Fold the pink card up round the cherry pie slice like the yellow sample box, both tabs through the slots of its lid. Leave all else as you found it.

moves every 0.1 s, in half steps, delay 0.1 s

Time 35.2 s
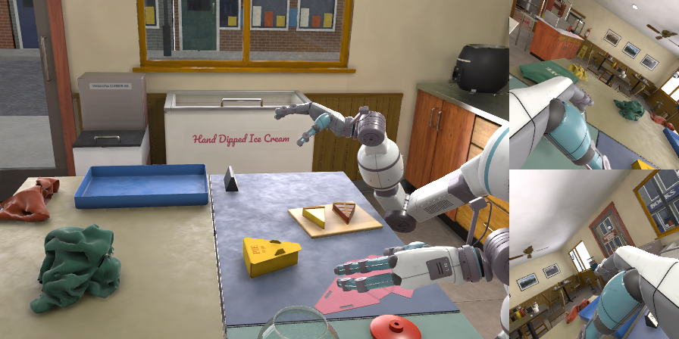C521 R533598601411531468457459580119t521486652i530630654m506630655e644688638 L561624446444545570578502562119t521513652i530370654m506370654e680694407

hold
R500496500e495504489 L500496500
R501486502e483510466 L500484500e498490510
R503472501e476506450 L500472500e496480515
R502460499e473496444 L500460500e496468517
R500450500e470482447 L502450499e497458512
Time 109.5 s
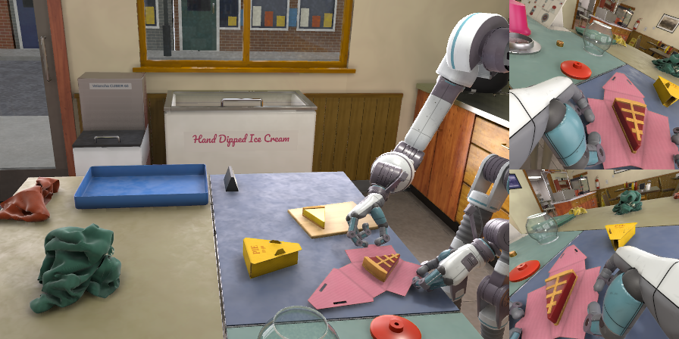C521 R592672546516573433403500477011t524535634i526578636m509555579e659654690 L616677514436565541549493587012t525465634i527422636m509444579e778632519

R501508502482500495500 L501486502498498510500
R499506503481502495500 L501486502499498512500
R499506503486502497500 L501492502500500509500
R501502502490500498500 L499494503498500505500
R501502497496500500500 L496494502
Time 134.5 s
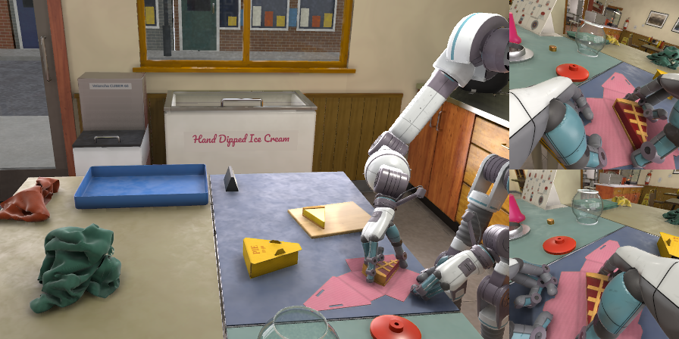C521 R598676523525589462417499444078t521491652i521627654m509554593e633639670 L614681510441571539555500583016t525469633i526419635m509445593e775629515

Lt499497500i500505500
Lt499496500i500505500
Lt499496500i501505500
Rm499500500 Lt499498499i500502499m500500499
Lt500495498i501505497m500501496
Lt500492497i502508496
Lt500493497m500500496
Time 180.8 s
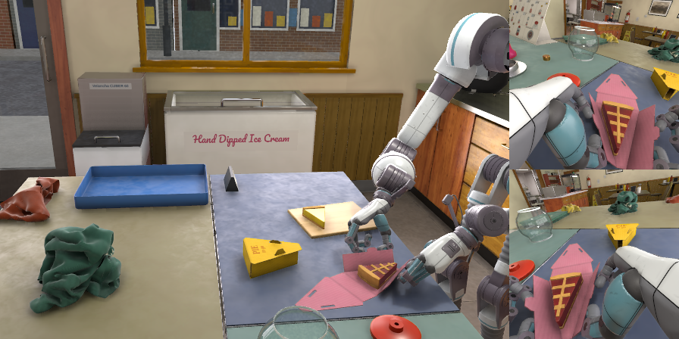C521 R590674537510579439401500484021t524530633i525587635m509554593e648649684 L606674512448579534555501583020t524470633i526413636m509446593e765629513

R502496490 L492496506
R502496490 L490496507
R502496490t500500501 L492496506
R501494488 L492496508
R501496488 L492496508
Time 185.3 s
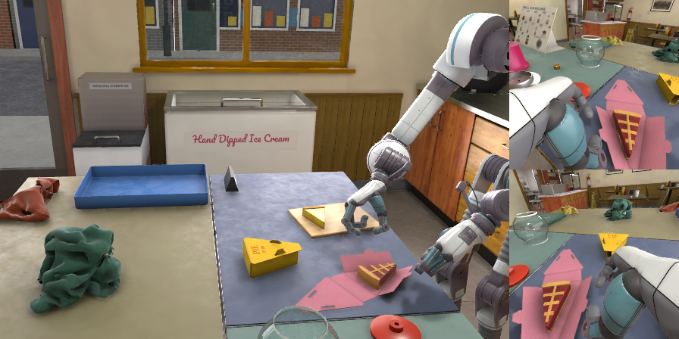C521 R587663546509582443401499484021t525529633i525587635m509554593e641646690 L614663507451582531554501584021t524471633i526413636m509446593e770621506

B531500500
B522500500
hold
hold
L514486507
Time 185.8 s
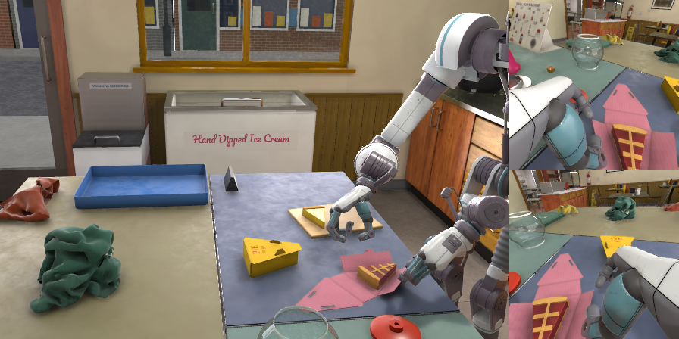C521 R576665540510582444401500484021t525529633i525587635m509554593e632646684 L603665500452582531555500584021t524471633i526413636m509446593e760621500

hold
hold
hold
hold
hold
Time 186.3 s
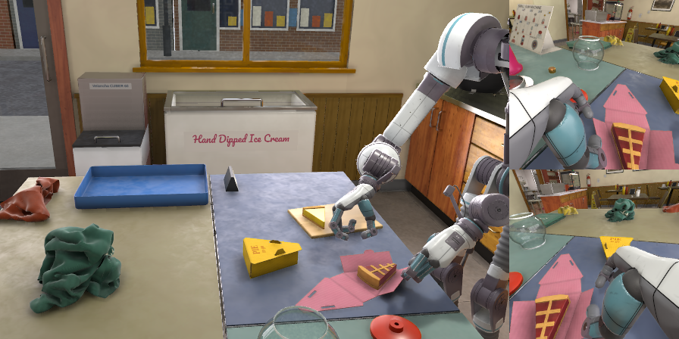C521 R578664540509582443401500484021t525529633i525587635m509554593e632646685 L604664501452582531555501584021t524471633i526413636m509446593e761621501

hold
hold
hold
Rt500498504i499504506
Rt500488515i497517516
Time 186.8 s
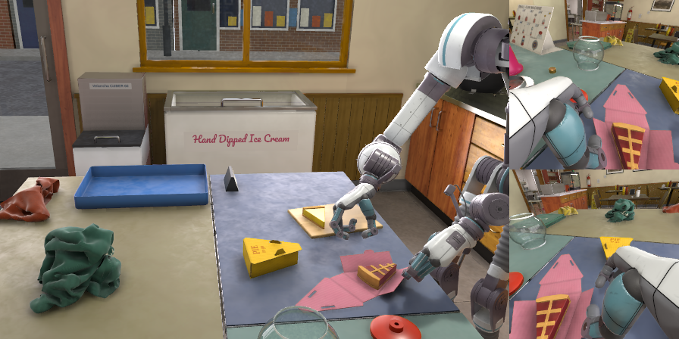C521 R578663541509582443401499484021t525529633i525587636m509554593e632646685 L604663501452582531554501584021t524471633i526413636m509446593e761621501

Rt499474519i496532517
Rt498465513i498531509
Rt499471504i500522501
Rt498484499
hold
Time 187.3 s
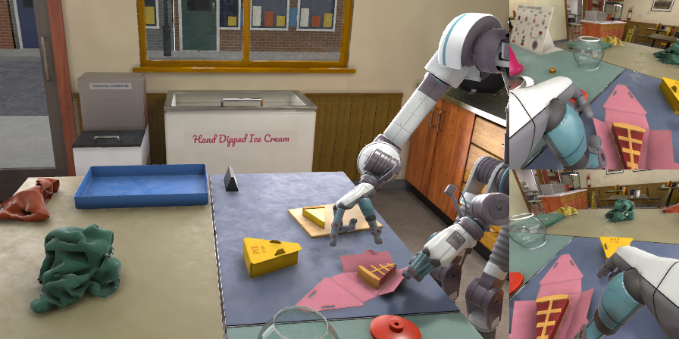C521 R578663541509582443401499484083t523489653i522629653m509554593e632646684 L604663501452582531554501584021t524471633i526413636m509446593e761621501

Rt499498499
Lt500499500
Lt516491503i499490503m500499507
Lt545470500i500458509m498486538
Lt558447486i506429497m496434561
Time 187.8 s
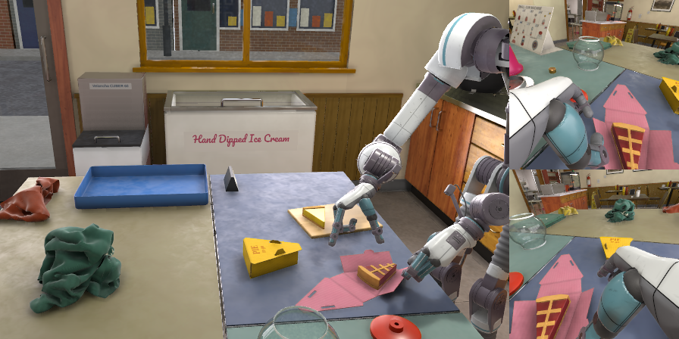C521 R578663541509582443401499484085t522487652i522629653m509554593e632646684 L604663501452582531554501584019t545461637i524398642m508445607e761621501

Lt543432467i508428481m498381533
Lt505430458i510460482m500384490
Lt488452467i507486489
Lt491478482i505493493m501483487
Lt494494495i502504502m500505504
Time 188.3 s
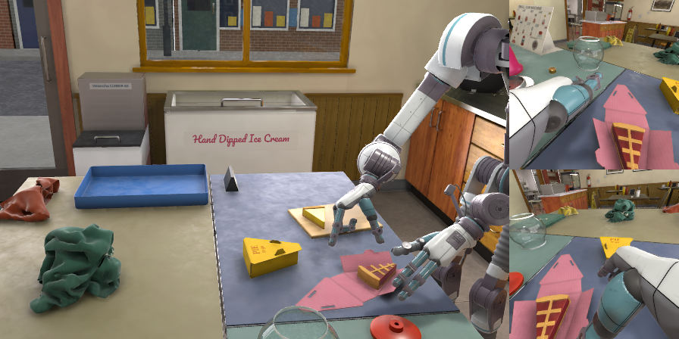C521 R578663541509582443401499484085t522487652i522629653m509554593e632646684 L604663501451582531554501584034t579376592i536328625m506314630e761621501

Lt500502502i498533515m500527516
Lt503506506i496560513m501554515
Lt506507506i497556501m501565502
Lt506506504i499537491m500549491
Lt503503502
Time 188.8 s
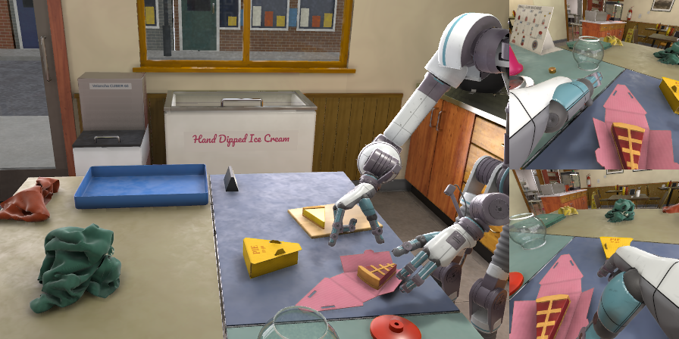C521 R578663541509582443401499484085t522487652i522629653m509554593e632646684 L604663501452582531555501584000t582379596i533390635m507382644e761621501

Lt501502502m500507496
Lt500501502
hold
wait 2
R504500500498504501500 L490500498498502496500
R511500500496508502500 L477500497495504493500
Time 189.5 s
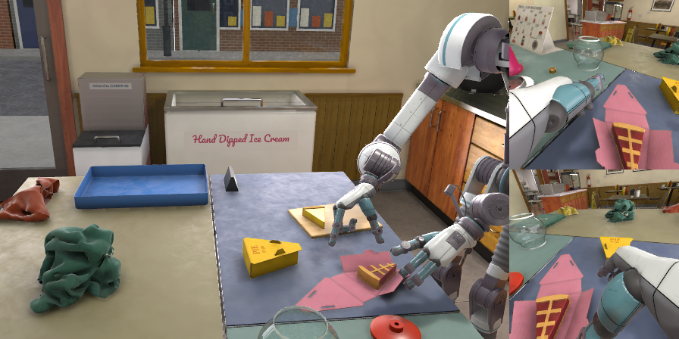C521 R578663541509582443401499484085t522487652i522629653m509554593e632646684 L604663501452582531555501584000t583382598i533400630m507395637e761621501

R520502500493514503500 L454498494491508489500
R529500501489522505500 L433500492488512483500
R538502501485528506500 L416498489485516476500
R542502501484532507500e589538483 L407500488482518473500
R546502501484534507500e577530486 L400498487480520474500
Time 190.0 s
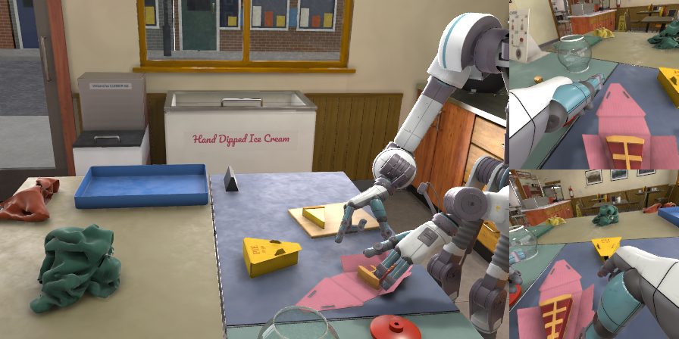C521 R585663541495576436400495502085t522487652i522629653m509554593e645652683 L589664499468591527563499577000t583382599i533400630m507395637e742620498

R546502500484534507500e560520487 L401500489480520474500
R546504500484534507500e547514488 L401500489480518474500
R546502500484534507500e543512483 L401502489480518474500
R546504500484534507500e557516475 L396510487480518474500
R544502496484534507500e572516464 L393516486481518476500
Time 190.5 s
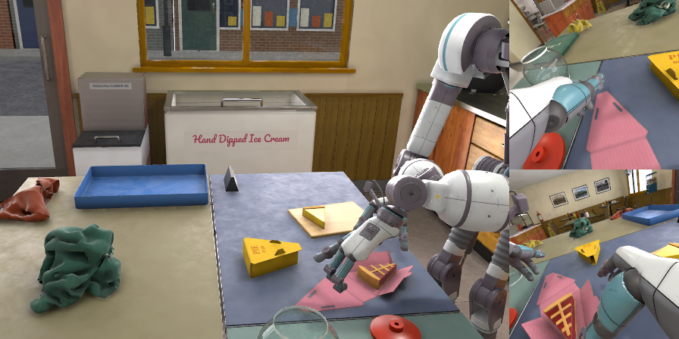C521 R596663541469565430406492534085t522487652i522629653m509554593e661658680 L564665494497599515575493565000t583382599i533400630m507395637e705611501

R544504496484534507500 L400524487481516478500
R544502496484534507500 L411530487483514481500
R545504498484532507500 L432534490488510488500
R544504496484532507500e561504454 L453532492491506495500
R542508492483534505500e536498452 L474526492
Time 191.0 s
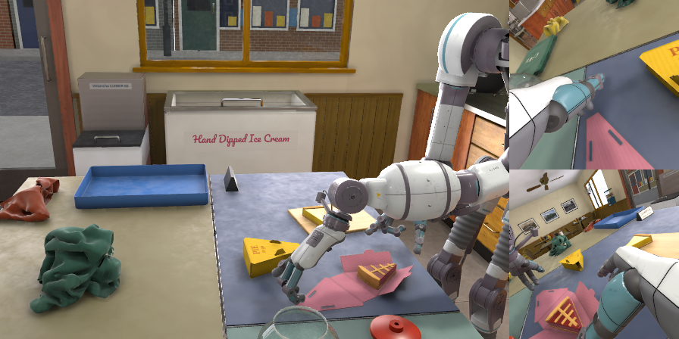C521 R606663541445552434421494561085t522487652i522629653m509554593e681661670 L542672490517599502581485556000t583382599i533400630m507395637e669599517

R543514488483534505500e511494451 L489524494
R535522485485532506500e495490450 L494512496
R529530481487528506500e488490448 L497510499
R518532481489522505500e475490454 L500504500500500500500
R510532483493514503500e469490464 L500502500
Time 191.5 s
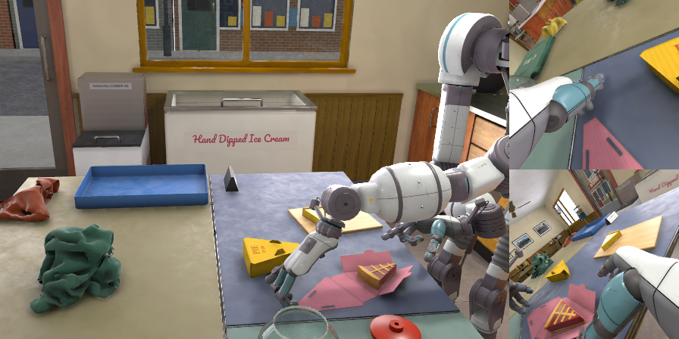C521 R615668539425539446442501581085t522487652i522629653m509554593e685659658 L539676489516599501582486556000t583382599i533400630m507395637e663597522

R501528487497508499500e468490477
R497522488e474492485
R495514493e475496493
R498510496e478498499
hold
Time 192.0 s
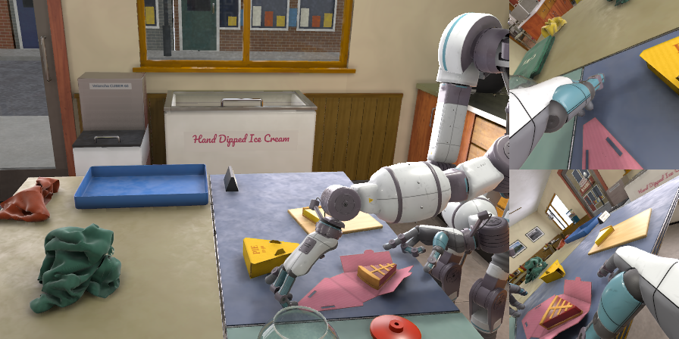C521 R615674536422537449446503584085t522487652i522629653m509554593e678657651 L539676489516599501582486556000t583382599i533400630m507395637e663597522

hold
hold
hold
hold
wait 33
R497500499e487498501
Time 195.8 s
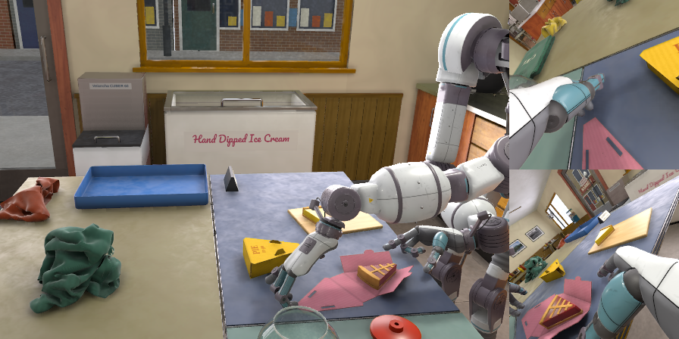C521 R615674536423538449446503584085t522487652i522629653m509554593e676657651 L539676489516599501582486556000t583382599i533400630m507395637e663597522

R493500499e476496500 L501502502
R487500495e470492496 L503504503
R482500493t500508502i500498501e469492494 L503508503
R479500492t499511502i499495502e468490492 L503508503
R476500491t499513501i499492501e466490491 L504510505
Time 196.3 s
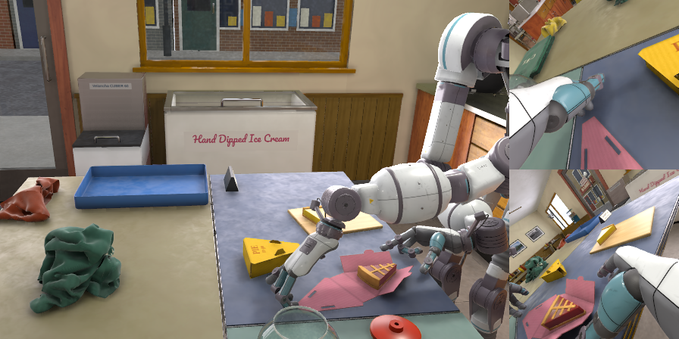C521 R612674535423538449446503584080t522491653i522628653m509554593e670656650 L540677489516599501582486556000t583382599i533400630m507395637e664597522

R476498491t500512500i500491501e467490490 L503508503
R479500492t500510500i500491500e468490492 L503510503
R484502494t500510500i500495498e471490493 L503510503
R487498495t500503500i500506498e473490494 L501508502
R492498497t500504500i500504500m500500498e476492495 L500508500
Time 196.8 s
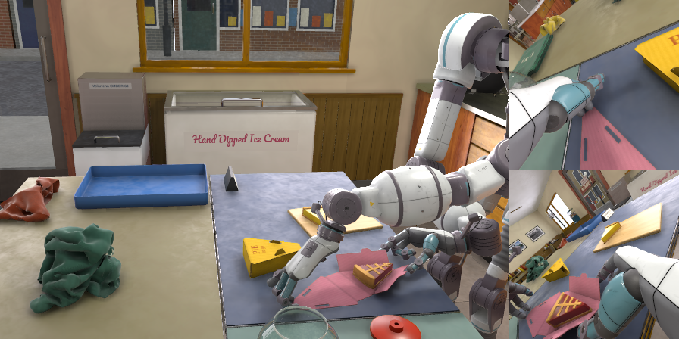C521 R607674532423538449446503584055t522508653i521613655m509554593e662653648 L541679490516599501582486556000t583382599i533400630m507395637e665599522

R494496496t500512499i500493501m500499496e477492497 L503508501
R494496496t500514500i501487501e483494496 L503508501
R494494496m500500496
R496494495t500507500i500494500m500500496 L502508499
R494492496t500506499i500494499m500500496
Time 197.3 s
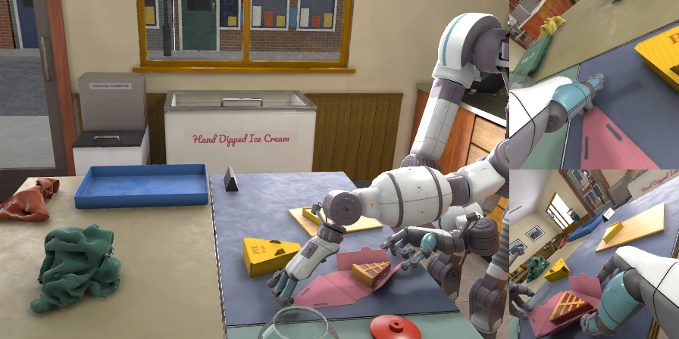C521 R606673532423538449446503584039t522521653i522607656m509554588e657651647 L540680490516599500582487556000t583382599i533400630m507395636e665599523

R494492496t500506499i500494499m500500496 L503508501m500499502
R494494496t501507499i501493499m500500496
Rt501509499i501491499m500500496
Rt500509499i500491499m500500497
Rt500508499i500492499m500501497 Lm500498503
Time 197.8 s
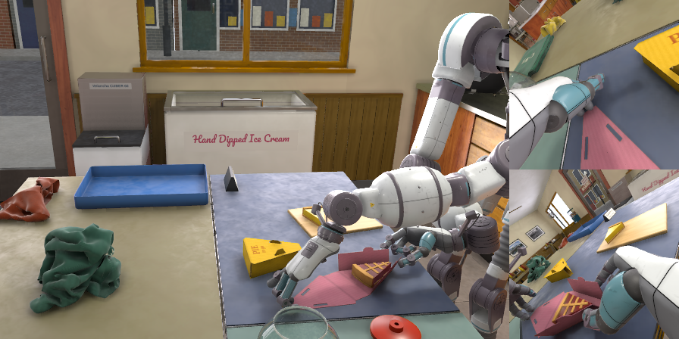C521 R605671531423538449446503584023t522531652i522596654m509554581e657651646 L540680490515599500582487556000t583382599i533400630m507396636e665600522

Rt500508499i501493499
Ri501493500m500502499 L502508499
Rt500506500i501494500
Rt499505500i500495500
Ri500497500 Lm500496503
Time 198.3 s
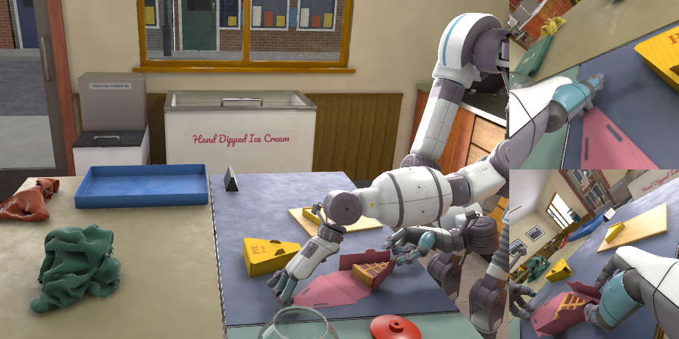C521 R605671531423538449446503584014t523538652i523589654m509556579e657651646 L540679490515599500582487556000t583382599i533400630m507396637e665600522

Rt499501500i500499500
Rm500499503
Rm500499504
Rt499500501i499500500m500499505 Lm500495502
Rt499499501m500499505
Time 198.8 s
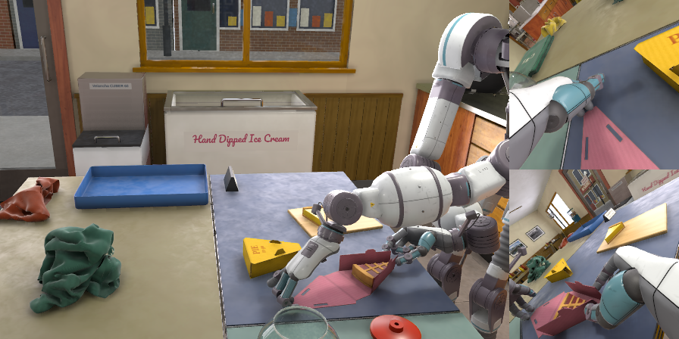C521 R605671531423538449446503584013t522538652i522589654m509555582e657651646 L540679490515599500582487556000t583382599i533400630m507396637e665600522

R500504500m500499504
Rt500501500m500500503
R497504499m500500503
Lm501495502
Rm500500502
